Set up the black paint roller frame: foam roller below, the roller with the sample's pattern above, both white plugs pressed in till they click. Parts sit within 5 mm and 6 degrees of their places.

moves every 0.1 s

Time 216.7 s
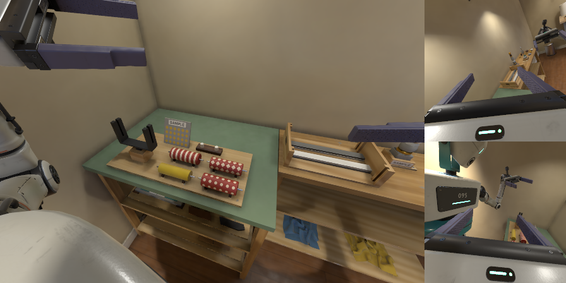C538 R551538277401507510509492599128e615581212 L471508328592509537530541414128e400576301

hold
L499502501500500501500
L498506501500501502492
L496513503499502505500
L493521505498502508484
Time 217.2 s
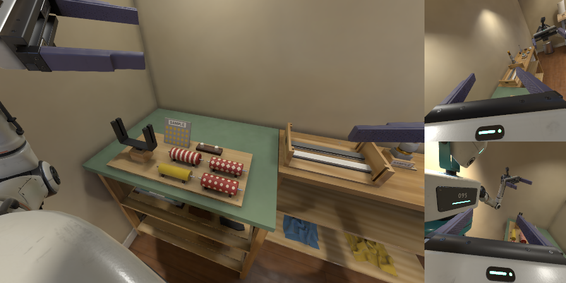C538 R551538277401507510509492599128e615581212 L470511329593513536528541413120e400577301

L491529507498503512500
L488536508498503514490
L486541509498504516500
L485544510498504518490e489498489
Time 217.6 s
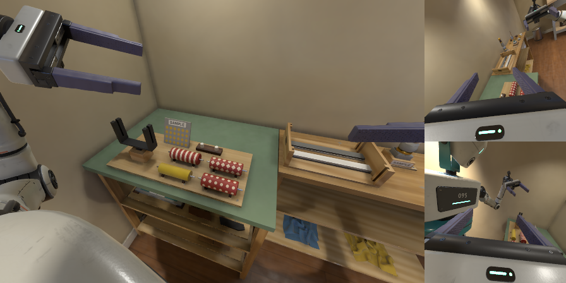C538 R551538277401507510509492599128e615581212 L466526332590532530515543411101e399578299

L484545511497505519500e478493481
L483544510497505518490e477490480
L483543510498504518500e479488482
L484544510498504518490e482487484
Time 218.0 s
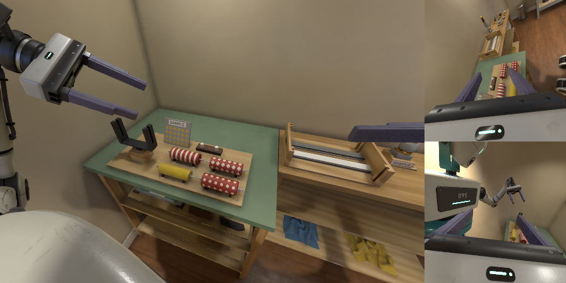C538 R551538277401507510509492599128e615581212 L458545337580556522497541409081e390574291

L485546511498504518500e485488486
L485548511498504518491e487487488
L488551511498504517500e491491491
L492553511497503516494e495495495
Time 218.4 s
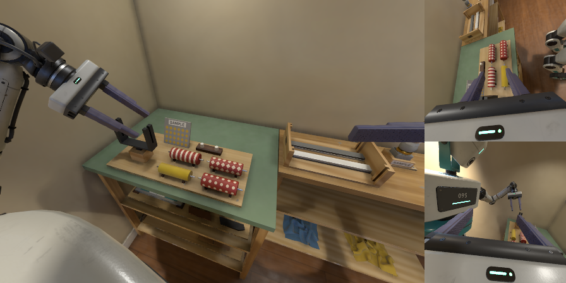C538 R551538277401507510509492599128e615581212 L453563341566574516482536408062e385570286

L497554511498503514500e497498496
L501554509499503512500
L507552508499502509500
L512551508499501507500
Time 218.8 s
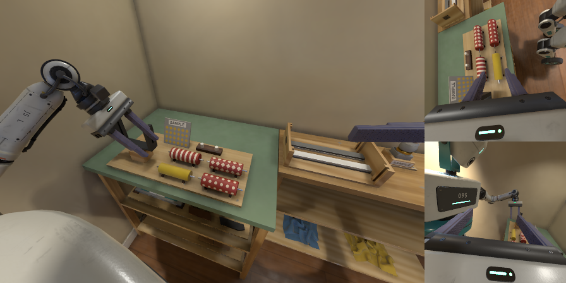C538 R551538277401507510509492599128e615581212 L453590346550586510471527408056e384569285

L515546506500500504500
L517540505501500502497
L515529503
L510518502
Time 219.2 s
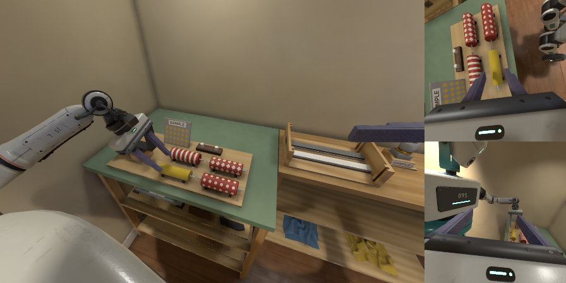C538 R551538277401507510509492599128e615581212 L459607348546589509468526409056e384569285

L505509501
hold
hold
hold
hold
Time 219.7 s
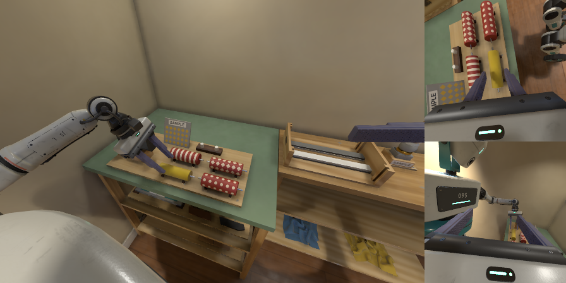C538 R551538277401507510509492599128e615581212 L461610348546588510469526409053e384570285

L502504501
L504509501
L507515502
L509520503
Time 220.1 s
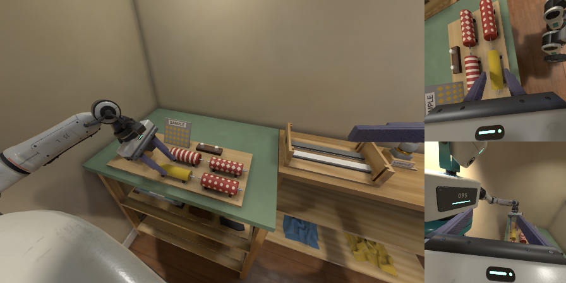C538 R551538277401507510509492599128e615581212 L462614349546588510469526409053e384569286

L510520502e501497504
L509518502e501497504
L507513501e501497504
L505508501500500499495e502500503
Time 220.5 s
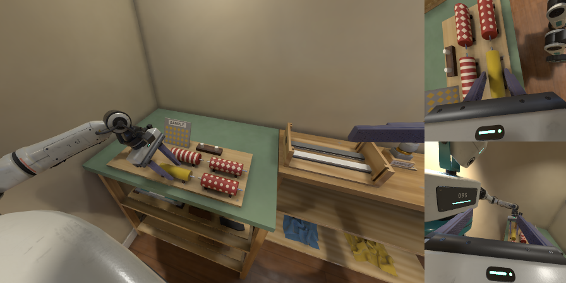C538 R551538277401507510509492599128e615581212 L466621349546588510469526409053e385568287

L503505501
hold
hold
L500500500500500500495
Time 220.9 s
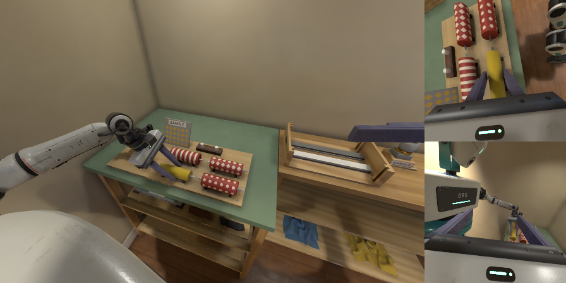C538 R551538277401507510509492599128e615581212 L467623350547588510469526409048e385569288

hold
L500500500500500500495
hold
hold
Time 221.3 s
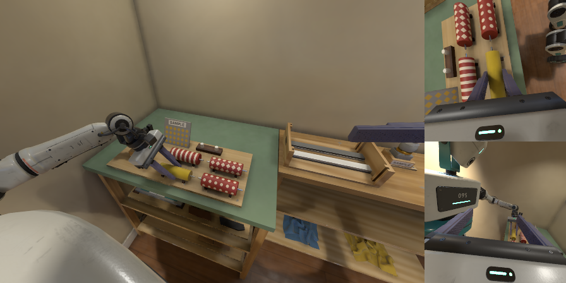C538 R551538277401507510509492599128e615581212 L467623350547588509469526409041e385569288

L500495500
L500489500500500500495
L500478500
L500468500
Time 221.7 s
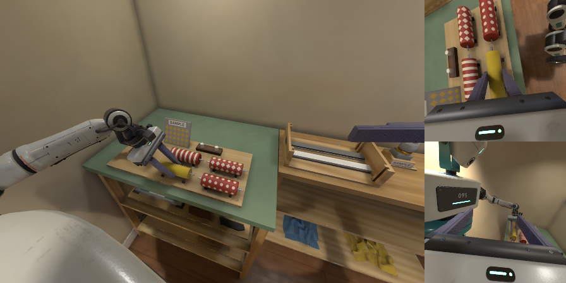C538 R551538277401507510509492599128e615581212 L467618350547588510469526409041e385567288

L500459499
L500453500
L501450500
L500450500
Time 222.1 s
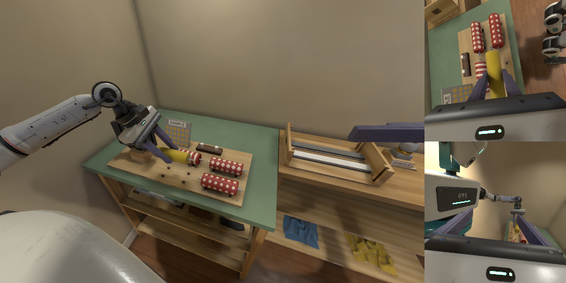C538 R551538277401507510509492599128e615581212 L467598350546588510469526409041e385560292

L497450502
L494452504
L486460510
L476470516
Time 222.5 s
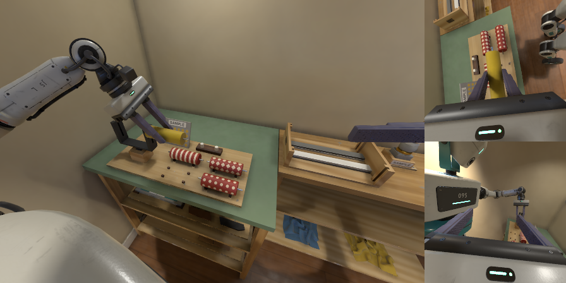C538 R551538277401507510509492599128e615581212 L463578352546588510469526409041e385549296

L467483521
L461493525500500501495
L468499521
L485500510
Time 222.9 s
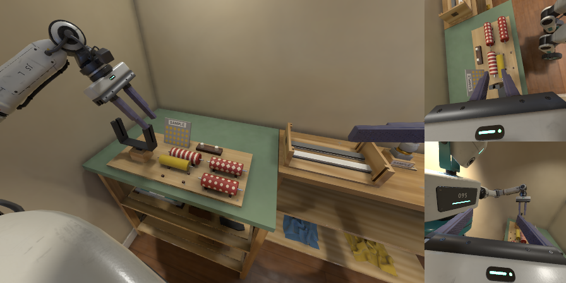C538 R551538277401507510509492599128e615581212 L449573361547588509469526409036e385547296

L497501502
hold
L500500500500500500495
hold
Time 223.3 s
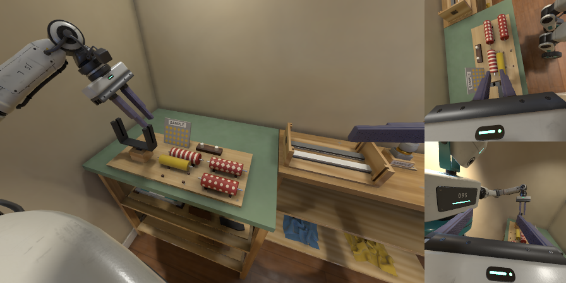C538 R551538277401507510509492599128e615581212 L448573361546588509469526409026e385547296

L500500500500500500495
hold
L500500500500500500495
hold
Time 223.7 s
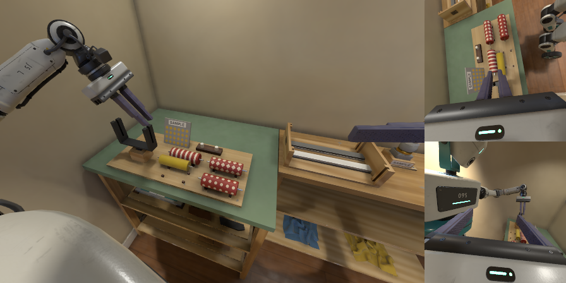C538 R551538277401507510509492599128e615581212 L448573361546588509469526409016e385547296

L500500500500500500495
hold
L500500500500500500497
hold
